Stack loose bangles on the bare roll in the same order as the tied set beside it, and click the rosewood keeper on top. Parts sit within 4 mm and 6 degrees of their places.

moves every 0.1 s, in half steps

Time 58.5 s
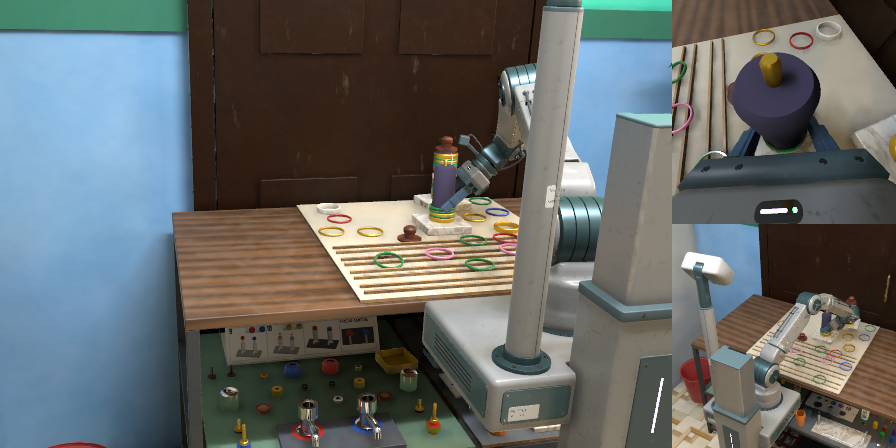C518 R568636706429571495492499600065e597550633

hold
hold
hold
hold
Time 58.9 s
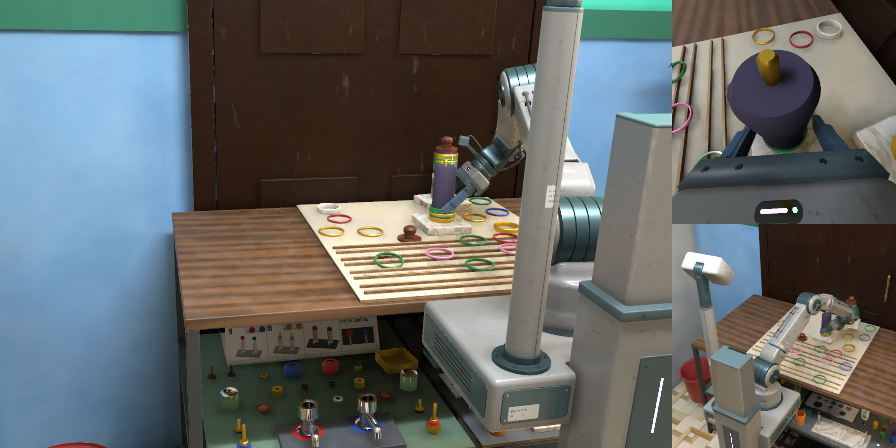C518 R568637706430571495492500600080e597551633

hold
R516500503500504500500
R535498508500508500500
R565496525500518500500
R582492542500528500500
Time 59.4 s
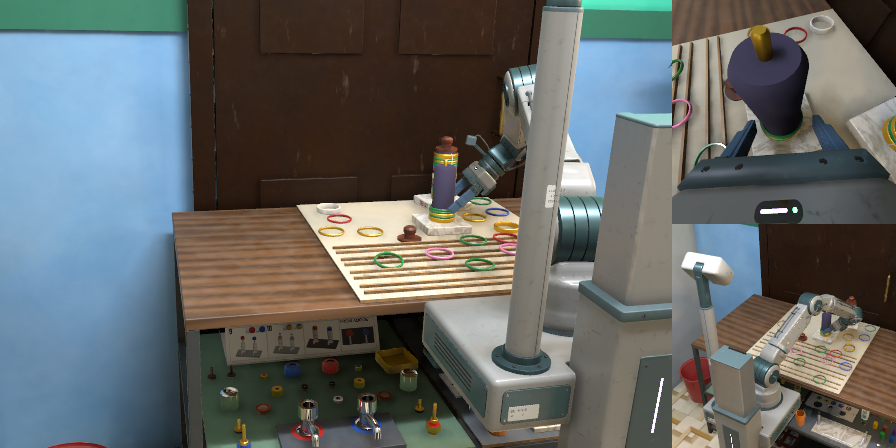C518 R575637708429571499499500600080e600551634

R589490560500538500500
R585488573500544500500
R581492583502546500500
R580494587502546500500
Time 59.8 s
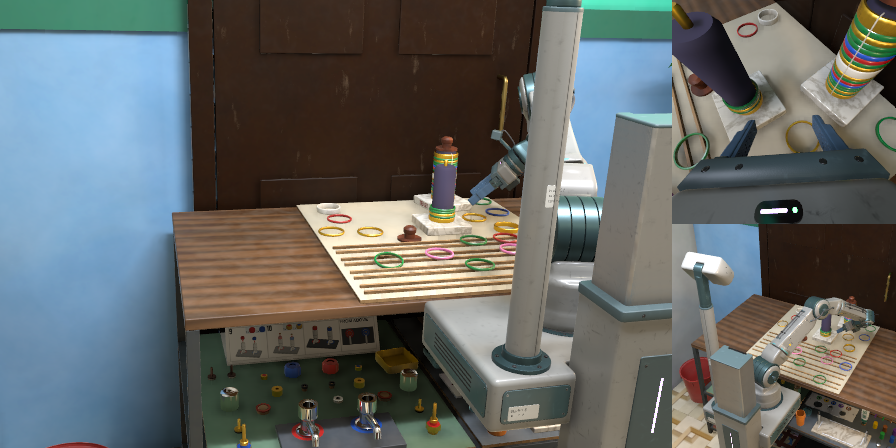C518 R593635722432571519528500596080e608554635

R579498585500544500500
R577504582500542500500e523548520
R565514570502532500500
R550520553502522500500
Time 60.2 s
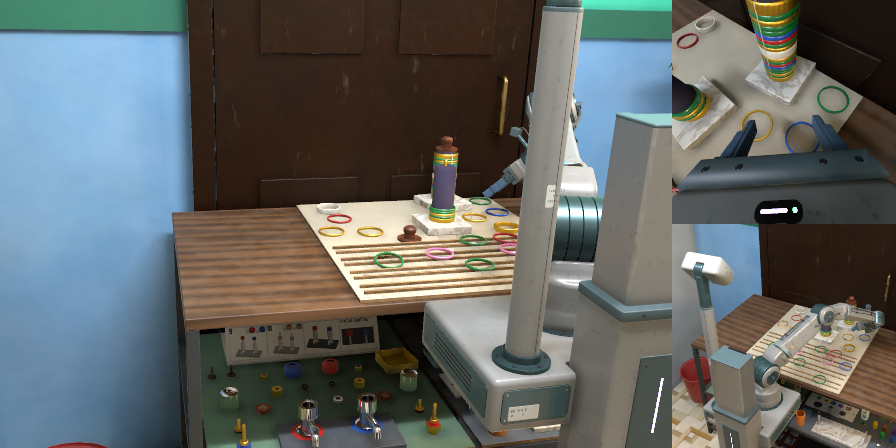C518 R609636739440571537553500585080e614564639

R531516532502514500500
R516512515
R503510505
R500512502
